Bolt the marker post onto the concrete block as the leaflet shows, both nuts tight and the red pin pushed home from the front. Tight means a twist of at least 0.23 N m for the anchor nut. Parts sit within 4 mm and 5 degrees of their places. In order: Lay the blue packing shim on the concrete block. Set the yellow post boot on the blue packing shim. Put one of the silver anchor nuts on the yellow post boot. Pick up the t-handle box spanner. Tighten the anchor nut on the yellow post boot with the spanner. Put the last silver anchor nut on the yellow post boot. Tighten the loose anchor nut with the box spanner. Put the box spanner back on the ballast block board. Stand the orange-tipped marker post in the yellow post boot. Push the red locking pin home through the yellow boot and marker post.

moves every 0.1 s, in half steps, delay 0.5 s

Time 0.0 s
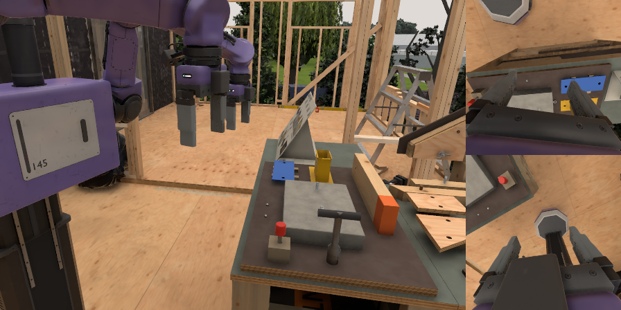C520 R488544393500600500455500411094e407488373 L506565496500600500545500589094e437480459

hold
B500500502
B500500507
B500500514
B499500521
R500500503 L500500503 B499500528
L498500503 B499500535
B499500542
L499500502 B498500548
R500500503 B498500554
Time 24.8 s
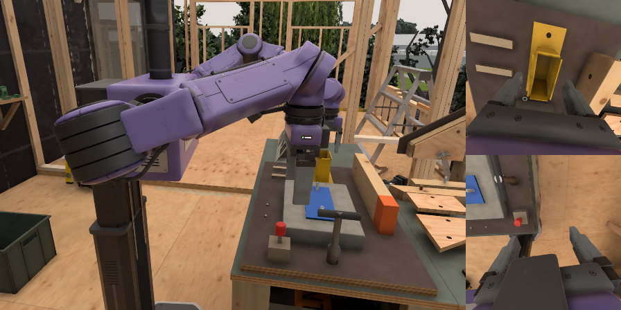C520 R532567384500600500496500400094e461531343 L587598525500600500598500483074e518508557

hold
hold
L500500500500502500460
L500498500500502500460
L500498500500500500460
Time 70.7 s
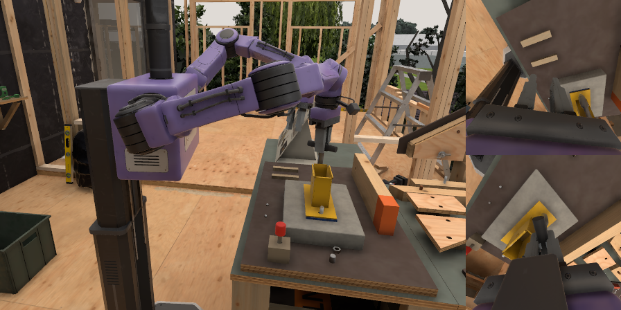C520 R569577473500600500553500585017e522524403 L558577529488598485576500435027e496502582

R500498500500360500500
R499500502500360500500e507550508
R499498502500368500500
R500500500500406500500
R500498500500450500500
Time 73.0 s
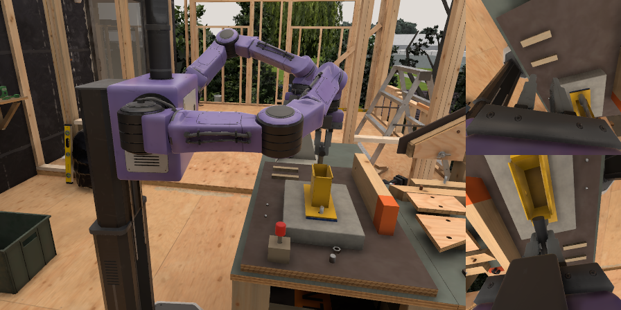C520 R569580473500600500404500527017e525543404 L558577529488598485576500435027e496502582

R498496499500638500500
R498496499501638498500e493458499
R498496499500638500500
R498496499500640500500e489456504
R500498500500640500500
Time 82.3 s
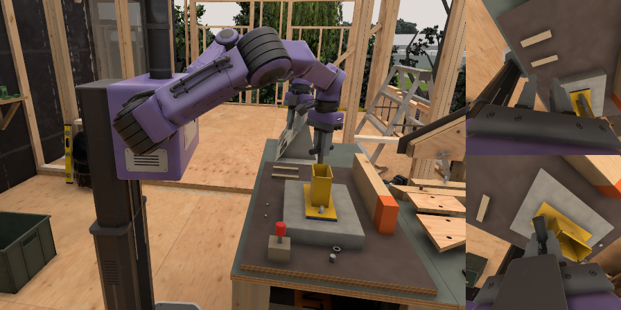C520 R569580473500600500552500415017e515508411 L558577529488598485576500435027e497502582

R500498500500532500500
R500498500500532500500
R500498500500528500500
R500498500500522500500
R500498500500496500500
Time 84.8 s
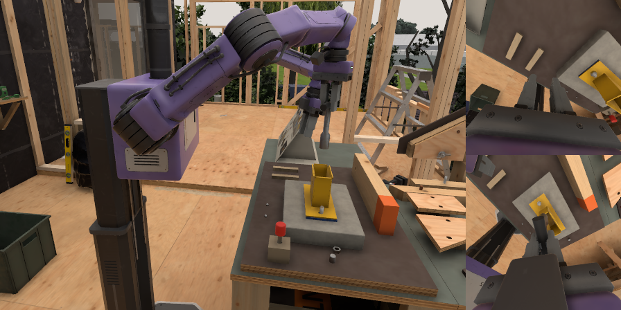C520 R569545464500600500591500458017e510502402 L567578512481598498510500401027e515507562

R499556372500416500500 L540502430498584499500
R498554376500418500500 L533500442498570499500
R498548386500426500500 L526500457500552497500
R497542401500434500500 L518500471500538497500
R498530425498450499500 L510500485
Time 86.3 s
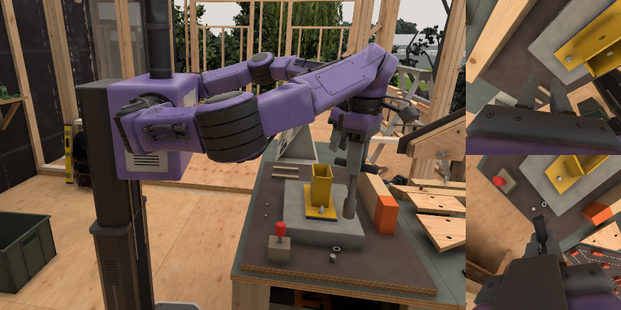C520 R569567408500600500564500577017e501530361 L584579482491598518410500457027e527522530

B500500471
R498498496 L498498496 B500500456
R496498492501500498500 B500500444
L496498492 B500500435
B500500428
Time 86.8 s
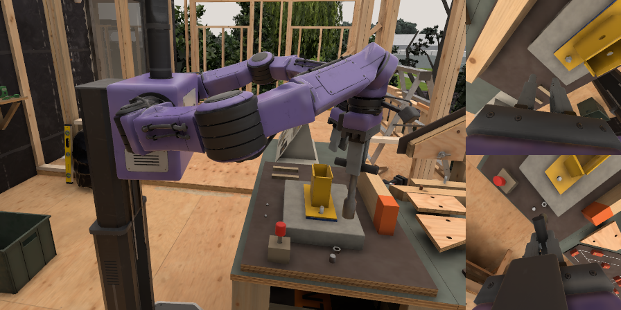C520 R568567407500600500565500576017e500530361 L584579481491598518410500457027e528522529

B500500425
B500500425
B500500428
B500500434
B500500444
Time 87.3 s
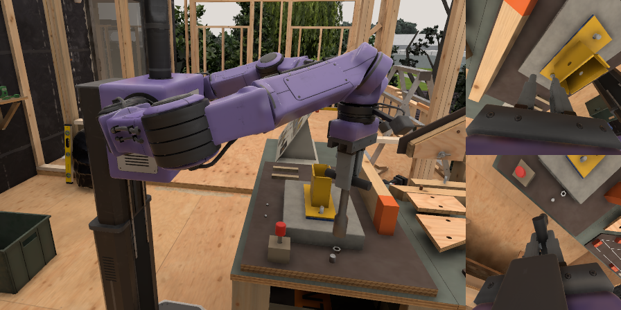C520 R553567383500600500578500563017e474530350 L582579453495598519403500475027e536522508

B500500456
B500500470
R503498505 L503500505 B500500485
R503498505 L505500507
hold
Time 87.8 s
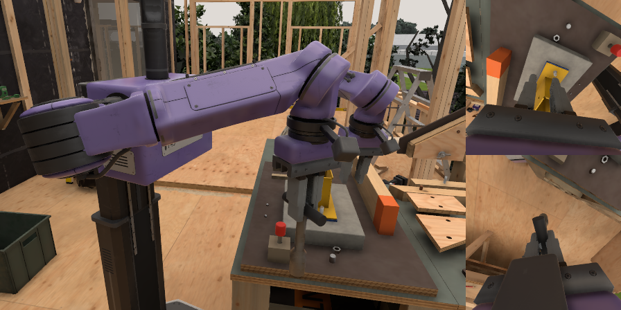C520 R525567357500600500591500541017e441530345 L571579417500598520400500501027e541522483

hold
hold
hold
hold
hold
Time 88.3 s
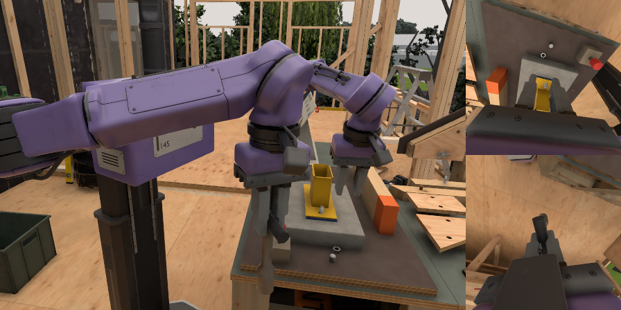C520 R516567351500600500594500534017e434530345 L566579407502598520400500508027e542522477

hold
L500514500
L500530500
L500556497
L501578498
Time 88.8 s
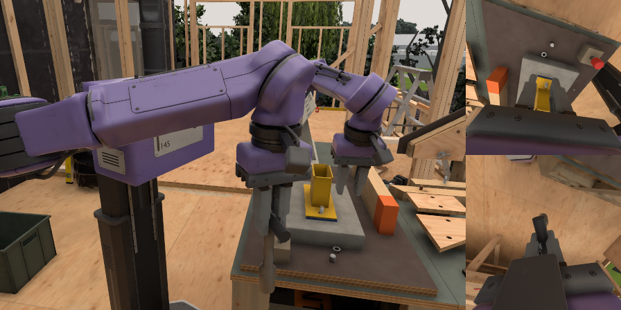C520 R516567351500600500594500534017e434530345 L566579408501598520400500508027e542522478

L502598501
L500610503
L501608506
L499598504
L499578507
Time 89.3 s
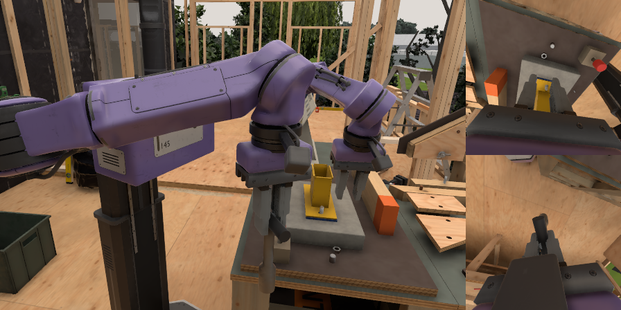C520 R516567351500600500594500534017e434530345 L566585407501598520400500508027e543525477

L498556506
L499532504
hold
hold
hold
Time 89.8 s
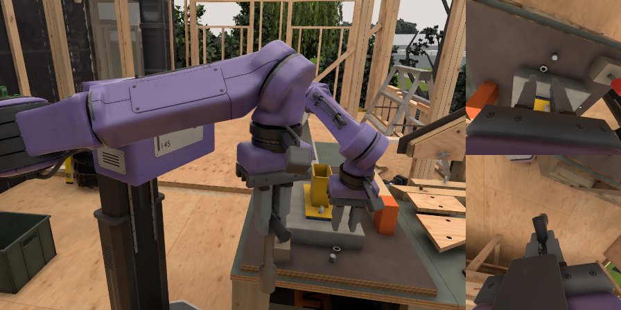C520 R516567351500600500594500534017e434530345 L567606408501598520400500508027e544534476

L500512503e505514504
L501524506500502500500
L500538510500504500500
L500542510
L500540510498504499500
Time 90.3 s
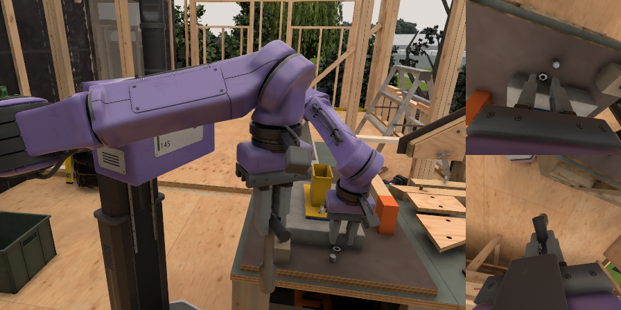C520 R516567351500600500594500534017e434530345 L567612409501598520400500508027e545536476

L499534507
L501520506
hold
hold
hold
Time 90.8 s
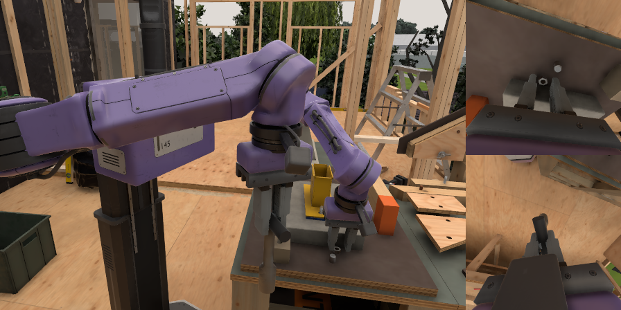C520 R516567351500600500594500534017e434530345 L567619410502598520400500510027e546540477

hold
L500500500500500500473
hold
hold
hold
L499492502
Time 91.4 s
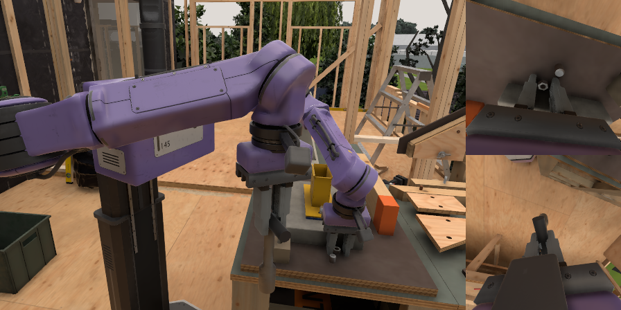C520 R516567351500600500594500534017e434530345 L567621411502598519401500511027e546541478

L499476502
L500452500
L499424502
L496408515
L492402539
L486412570e528432578
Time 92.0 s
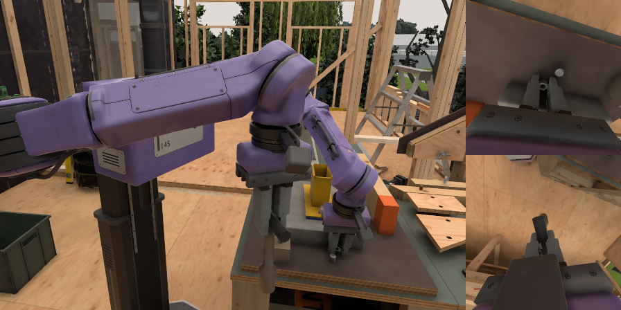C520 R516567351500600500594500534017e434530345 L567620411502598519401500511018e546540478

L480426594
L478452602
L479478598
L483504576
L488524544
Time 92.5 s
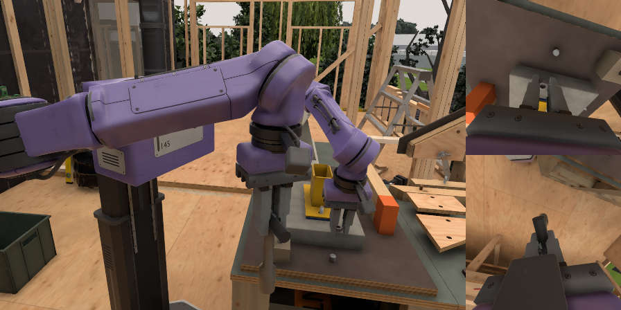C520 R516567351500600500594500534017e434530345 L566603415503598519401501511018e549528485

L495530519
L499522504502500501500
hold
hold
hold
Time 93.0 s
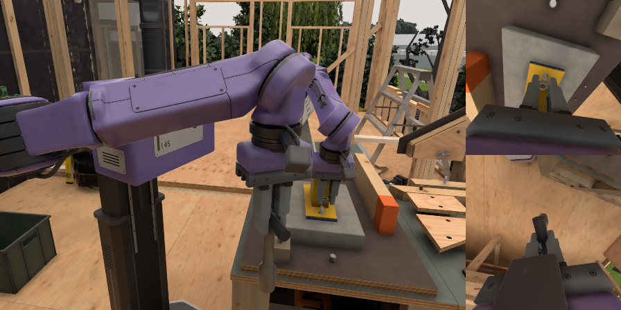C520 R516567352500600500594500534017e434530345 L562599433503598519401501511018e553521503

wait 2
L499502502
L499506502
L499510502
L499514502
L500514500
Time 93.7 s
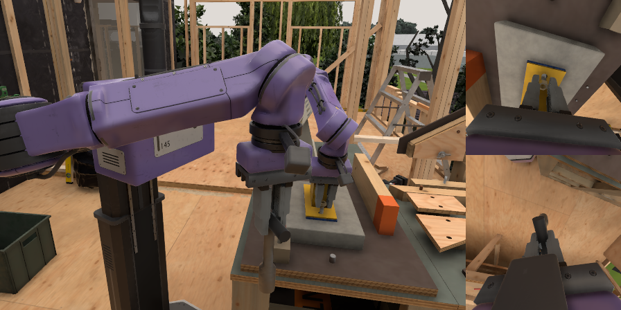C520 R516567351500600500594500534017e434530345 L562601433502598519401500511018e554523503

L500514500
L500514500
L500514500
L499514502
L499512502
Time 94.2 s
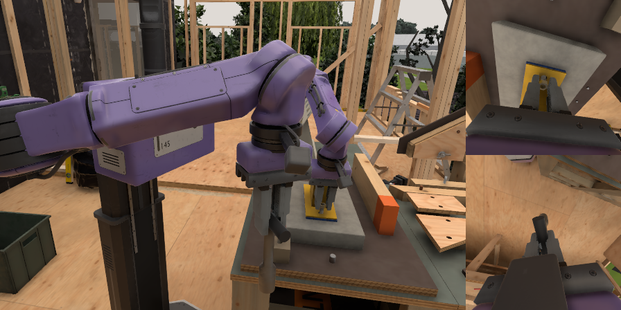C520 R516567351500600500594500534017e434530345 L562604433502598519401500511018e554524502

hold
L500500500
hold
hold
hold
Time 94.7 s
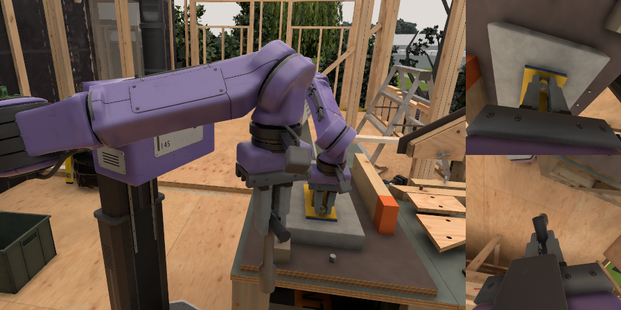C520 R516567351500600500594500534017e434530345 L562606433502598519401500511018e554525502

hold
hold
L502500501500500500510
L502500501500500500509
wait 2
R502498507500498500500 L499492502
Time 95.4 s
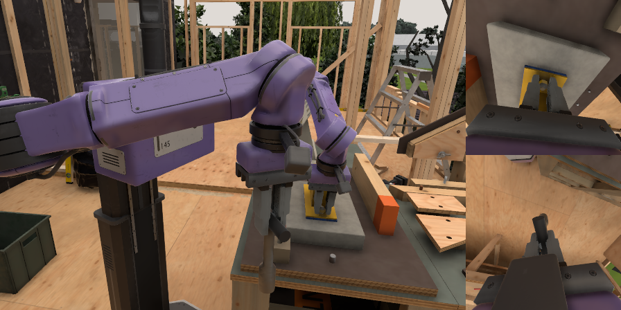C520 R516567351500600500594500534017e434530345 L562606433502598519401500511018e554525502

R511498521500490500500 L499476502
R522498543500480500500 L499452502
R535498566500470500500 L500426500
R546498584500462500500 L500412500498494499500
R550498595500456500500e565502521 L499414502500478497500
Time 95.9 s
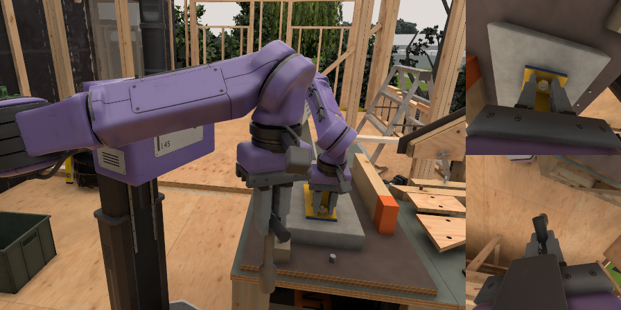C520 R516567351500600500594500534017e434530345 L562606433502598520401500511027e554525502

R552498599500454500500 L500424503498456496500
R552498599500452500500 L505430507499434494500
R554498599500454500500 L513436516501416493500
R553498600501454498500 L526450528499404492500e484462523
R553498600501454498500 L541468542499398492500
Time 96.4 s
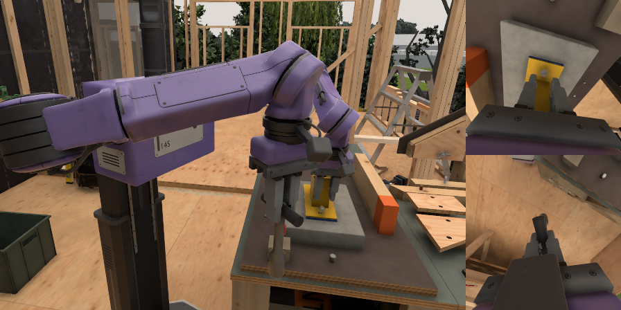C520 R523567364500600500585500553017e443529348 L562592433502598519400500507027e552517504

R553498600500452497500e571510546 L555488553497396490500
R553498600498452499500e573512553 L564500561500396490500
R553498600500454500500e571512559 L570508566500396490500
R553498600500454500500e570506566 L572510567500396490500
R553498598500454500500e567506570 L574512568499396489500
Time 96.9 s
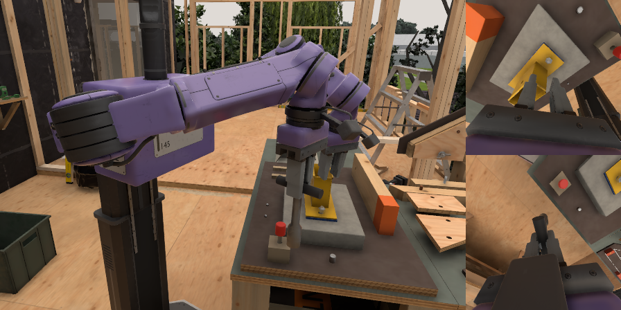C520 R534567385500600500562500578017e458529355 L565580437496598517413505451027e548508507

R553498600500454500500e566510578 L574512568499396489500
R553498600501454498500 L575514569499396489500
R552500599500454497500 L575514569499396492500
R551502596500452497500 L575514569499396492500
R548506591500454500500 L576514568500396490500
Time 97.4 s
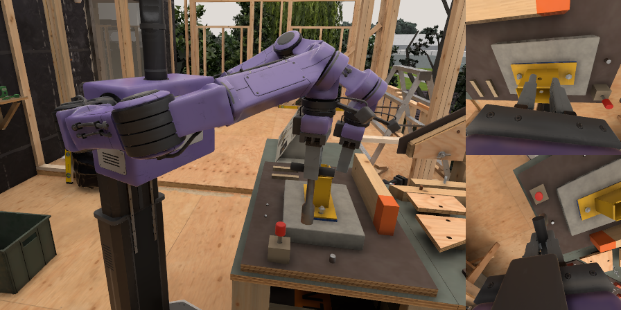C520 R546567406500600500532500595017e473531368 L580581450492599512471509405027e547505516

R545516582500454500500e541522593 L576512568499396489500
R535526566500458500500 L575512567499398489500
R520538539500470497500 L572512567500402490500
R508538516500482497500 L565512559500410490500
R502526501 L557508550501422493500
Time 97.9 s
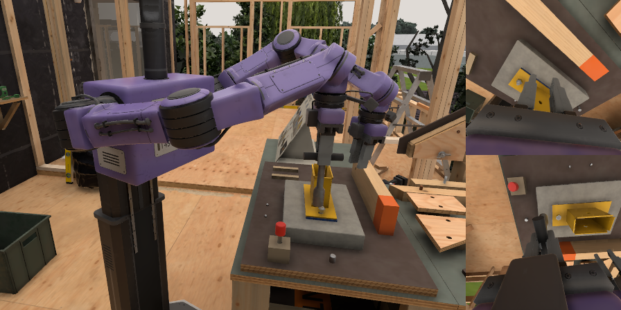C520 R557568426500600500499500600017e485533386 L596585464492600504545507411027e547505522

L544506537501438493500
L532504530499454494500
L521504522501470496500
L513502513500482497500
hold
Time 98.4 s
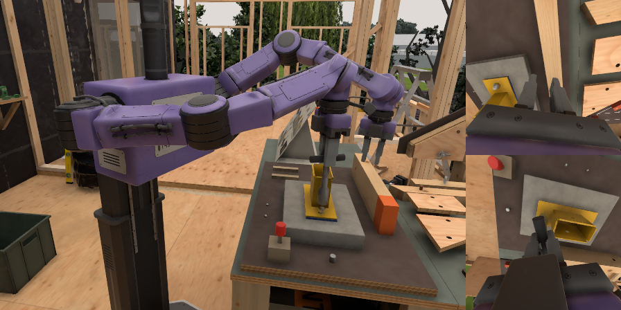C520 R562574435501600500479500598017e489538395 L611587478497600500592502460027e547505524

L500500500
hold
hold
hold
R500500500
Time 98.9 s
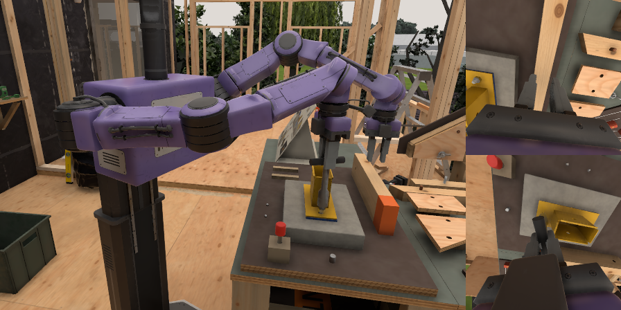C520 R562575435501600500478500598017e489538395 L615588482500600499598500483027e547505523

R500502500
R500506500
R499510502
R499512502
R497514500
R498512499
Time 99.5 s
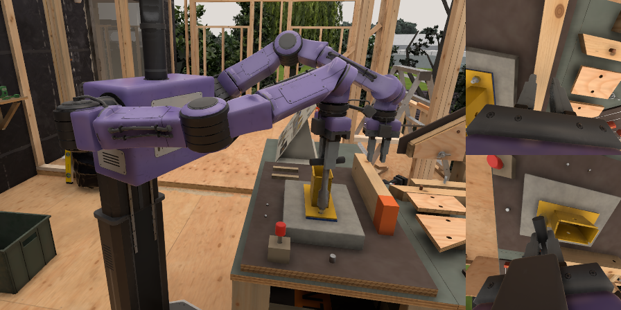C520 R562575435501600500478500598017e489538395 L615588482500600499598500483027e547505523

R498510499500506500500
R501506498502520501500
R503502500502546501500e499494502
R502498501500584500500 Le502504507
R502498501500616500500
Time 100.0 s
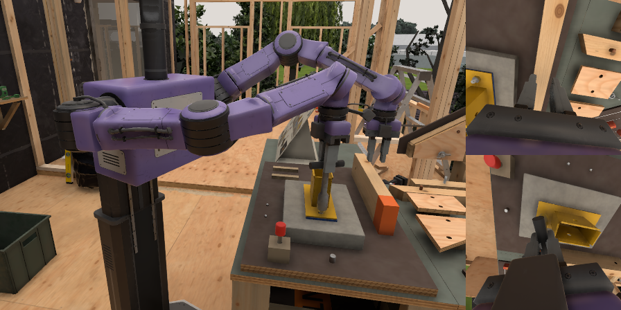C520 R561578435501600500478501598017e489540395 L615588482500600499598500483027e547505523

R499498502498634499500e496468499
R500498500501640498500
R500498500501644498500e495470496
R500496500501644498500
R500496500500644500500
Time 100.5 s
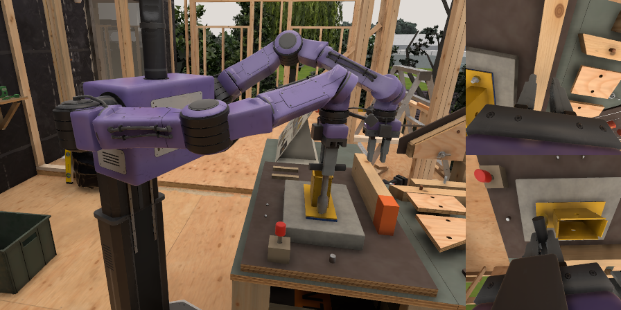C520 R562579435500600500519500598017e489538395 L615588482500600500598500483027e547506524

R500496500500644500500e495466506
R500498500500644500500
R498498499500644500500
R498498499500644500500e491464511
R497496500500644500500
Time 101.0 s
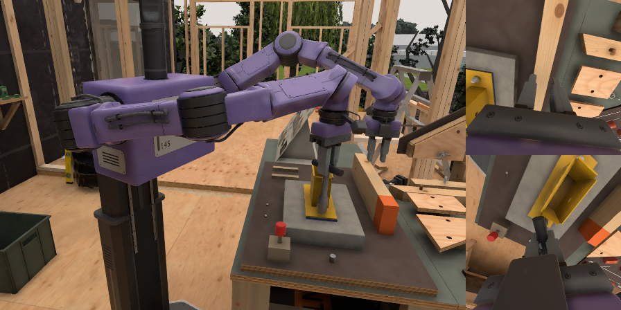C520 R562579435500600500594500535017e488531395 L615588482500600499598500483027e548506524

R499496502500644500500e493468515
R499496502500644500500
R500496500500644500500
R498496499501644498500e494468518
R498496499500644500500
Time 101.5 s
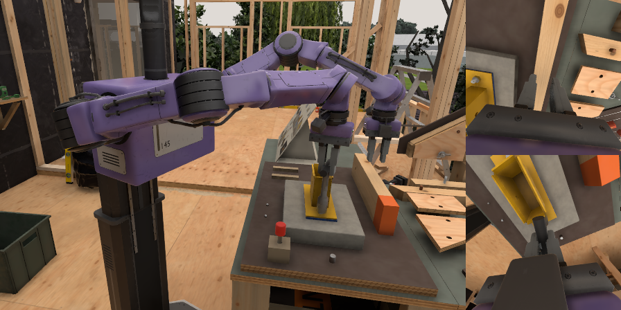C520 R562579435500600500578500437017e487524397 L615588482500600500598500483027e548506524

R498498499500644500500
R500498500500644500500e492472527
R497498500500646500500
R499498502500646500500
R498494499500624500500e493480522
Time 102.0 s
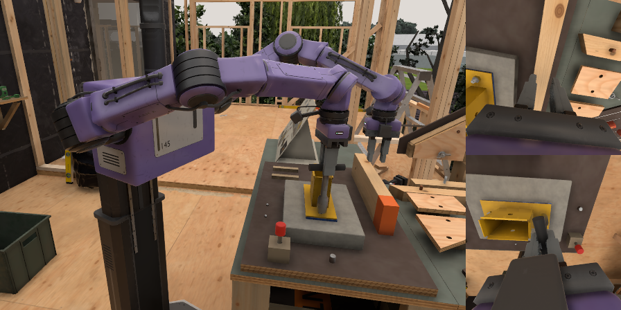C520 R562579435500600500486500401017e485517401 L615588482500600499598500483027e548506524

R499490502500572500500
R499486502500522500500
R499484502500486500500
R498486499500444500500
R498492499500406500500
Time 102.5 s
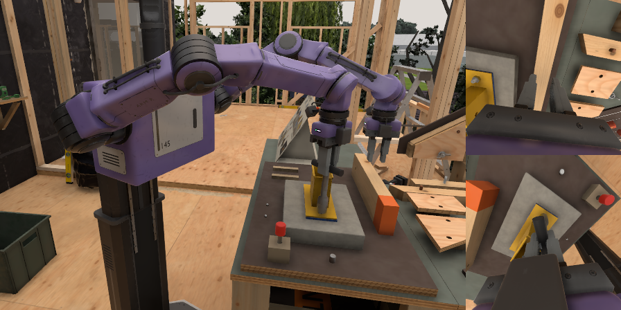C520 R562579435500600500408500461017e484511407 L615588482500600500598500483027e548506524

R498496499500378500500e507520472
R500498500500366500500
R500498500500362500500
R500498500500360500500e507530475
R500498500500360500500
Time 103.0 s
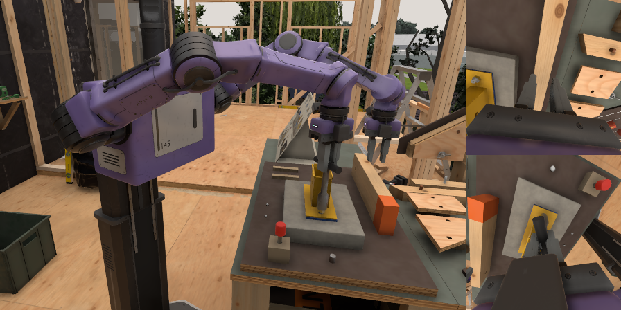C520 R562577435500600500414500449017e484511406 L615588482500600499598500483027e548506524

R498498499500360500500
R498498499500362500500e508530481
R497498500500362500500
R499498502500362500500e508536483
R500498500498360499500
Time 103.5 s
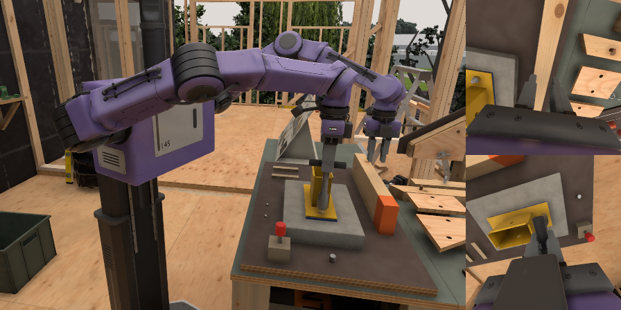C520 R562577435500600500495500400017e485517400 L615588482500600499598500483027e548506524

R500498500498360499500
R500498500498360499500e507534491
R497498500499360502500
R497498500499360502500
R500498500500360500500e507536495
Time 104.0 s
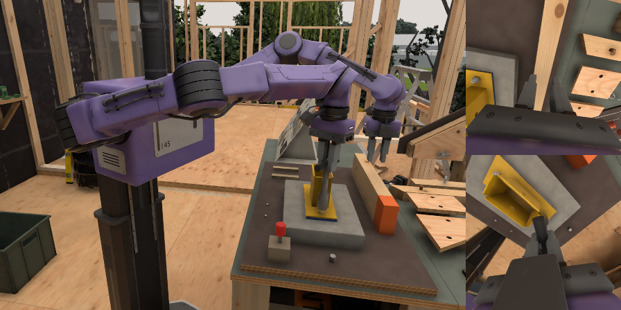C520 R562577435500600500581500442017e487523397 L615588482500600499598500483027e547506524

R500498500500360500500
R500500500500360500500
R498500499500362500500e506536499
R499498502500362500500
R499498502500360500500e506538505
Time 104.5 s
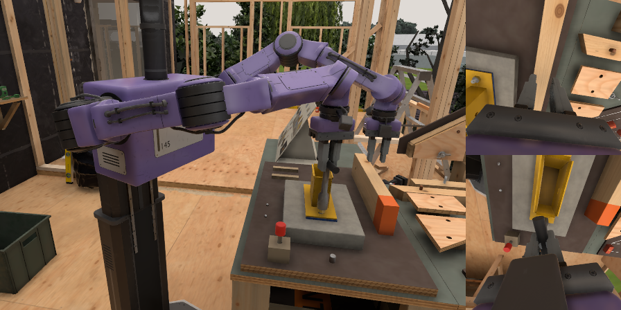C520 R562577435500600500592500538017e488530395 L615588482500600499598500483027e547506524

R499498502500360500500
R498498499500360500500
R498498499500360500500e505536509
R498498499500366500500
R499500502500400500500
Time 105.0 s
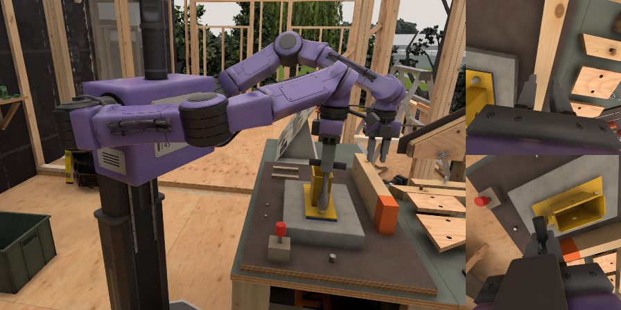C520 R562577435500600500518500598017e489537395 L615588482500600499598500483027e547506524

R500498500
hold
hold
R498498499500498500500
hold
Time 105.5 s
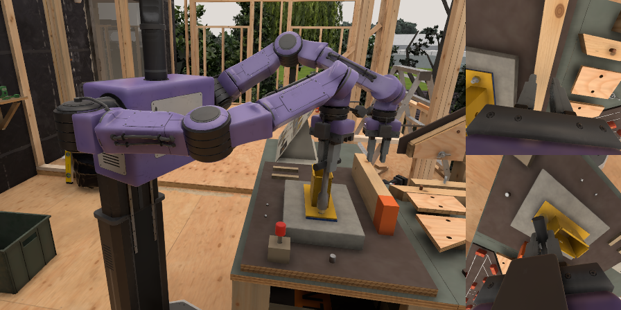C520 R562577435500600500430500571017e490544397 L615588482500600500598500483027e547506524

hold
R499498502
hold
hold
R499498502
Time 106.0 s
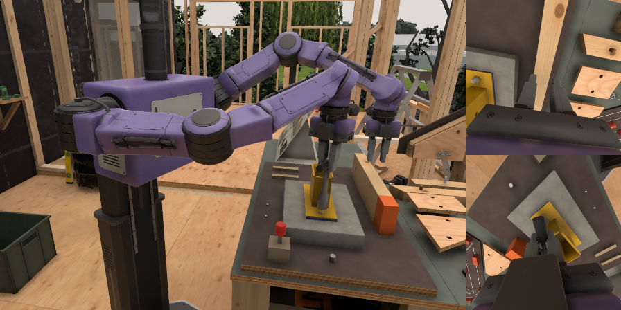C520 R562577434500600500423500564017e490545397 L615588482500600499598500483027e547506524

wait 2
R497498500
R497498498
R497500498
R497504498
R498508499
R500512500
R500510500500510500500
R500506503500526500500
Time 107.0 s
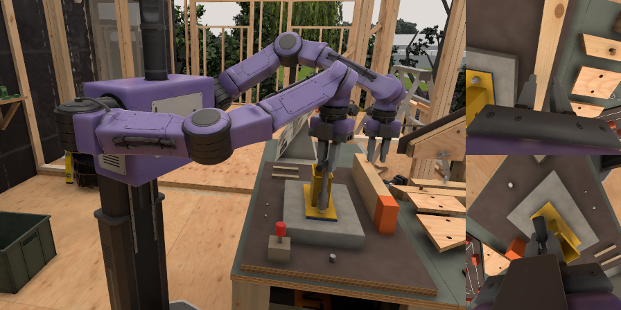C520 R562577435500600500423500564017e490545397 L615588482500600499598500483027e547506524

R500500503500556500500e500492500
R499498504500590500500
R498498503501618498500
R499498502501632498500e496468489 L499500502
R500496500503636500500
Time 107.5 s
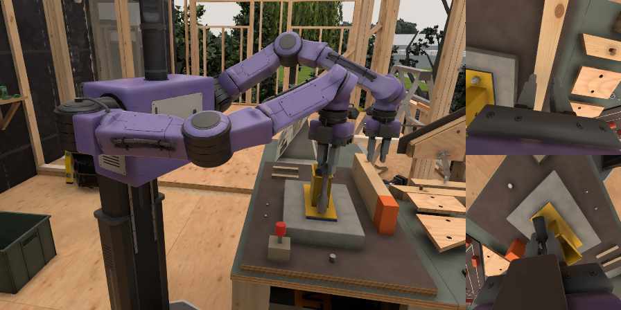C520 R562579434500600500427500568017e490545396 L615588482500600499598500483027e547506524

R500496500503638500500e497472495
R499496502500638500500
R499496502500638500500
R499496502500638500500e494466501
R498496499501638498500
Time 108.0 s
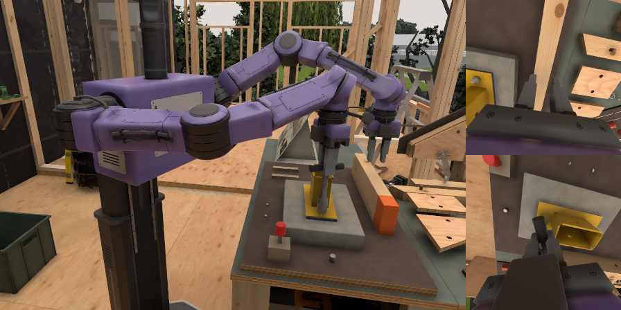C520 R562579435500600500496500600017e489540395 L615588482500600499598500483027e548506524

R497498500500638500500e494474501
R497498500502636501500
R497498500502638501500
R499498502502638501500e494466511
R499496502502638501500
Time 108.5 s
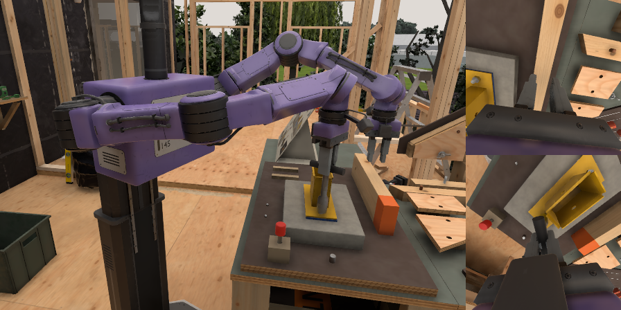C520 R562579435500600500582500558017e489533395 L615588482500600499598500483027e548506524

R499496502500638500500
R497496500500638500500e494468511
R497496500500638500500
R497496500500638500500
R498498499502638501500e494472518
